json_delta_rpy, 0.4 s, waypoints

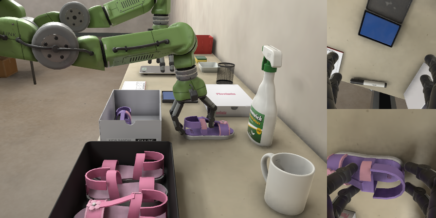R 721 -3 38, 21 2 -98, -97 -9 -21, 70, tips 18 -43 147, 18 43 146, -18 43 146, -18 -43 146. L 620 307 150, 0 0 -100, 34 -94 0, 126, tips 18 74 147, 18 -74 147, -18 -74 147, -18 74 147. Camera 605 -733 384, 3 93 -38, 100 -2 1

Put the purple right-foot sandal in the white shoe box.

{"right": {"position": {"x": 0.5, "y": -0.3, "z": 1.6}, "grip": 0.44, "thumb": {"thumb_x": 0.4, "thumb_y": 8.2, "thumb_z": 0.0}, "index": {"index_x": 0.0, "index_y": -8.0, "index_z": 0.0}, "middle": {"middle_x": 0.0, "middle_y": -8.2, "middle_z": 0.0}, "ring": {"ring_x": 0.0, "ring_y": 8.2, "ring_z": 0.0}}, "left": {"position": {"x": 0.1, "y": -0.1, "z": 0.1}}}
